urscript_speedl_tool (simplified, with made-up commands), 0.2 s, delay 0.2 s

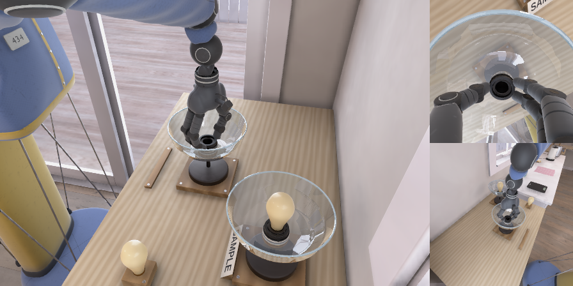R -26 563 722, -1 100 0, -77 0 -64, 42, tips 0 -33 176, 15 32 178, -15 32 178. Base. Camera 713, -1 63 78, 100 1 0

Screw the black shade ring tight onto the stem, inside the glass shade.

speedl(in_tool([0.002, -0.001, 0.001, -0.01, 0.02, 1.68]), a=5)
rq_move(209)
set_thumb([0.000, 0.000, 0.000])
set_index([0.000, 0.000, 0.000])
set_middle([0.000, 0.000, 0.000])
set_base([0.000, 0.000, 0.00])
